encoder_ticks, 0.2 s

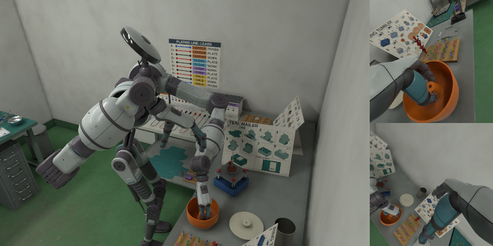R joints 123 111 -63 123 100 -92 14, 348 -579 574, 1 0 -100, 100 0 1, 119, tips 21 -14 152, 30 130 154, 6 130 155. L joints 91 -9 -109 92 44 -47 51, 416 -430 46, 0 0 -100, -34 94 0, 32, tips 21 -29 154, 34 -83 155, 9 -81 155. Torso joints 524. Base. Camera 460 -1360 1127, -11 86 -51, 99 11 -3
3449,3311,1331,3442,3190,997,2202,119,21,-14,152,30,130,154,6,130,155,3078,1944,803,3099,2548,1514,2631,32,21,-29,154,34,-83,155,9,-81,155,524,0,0,2048

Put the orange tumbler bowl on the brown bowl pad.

3449,3311,1331,3442,3190,997,2202,119,21,-14,152,30,130,154,6,130,155,3078,1944,803,3099,2547,1515,2631,15,22,-44,151,33,-74,153,9,-76,153,524,0,0,2048
